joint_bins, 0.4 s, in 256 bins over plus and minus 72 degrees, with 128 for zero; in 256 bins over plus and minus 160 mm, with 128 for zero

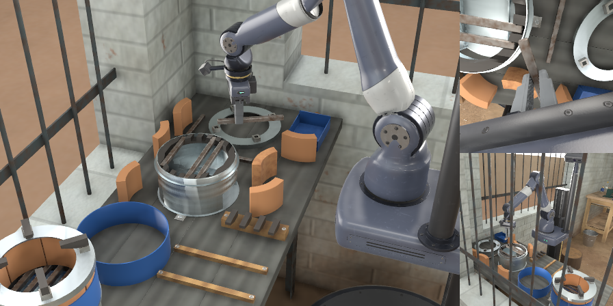R joints 10 32 92 0 56 -37, 484 -78 169, 0 0 -100, 45 -89 0, 11. Torso joints 487. Base. Camera -24 1280 1073, 30 -76 -57, -93 -35 -2

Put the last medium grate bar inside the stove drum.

113 126 102 128 155 96 0 128 128 128 128
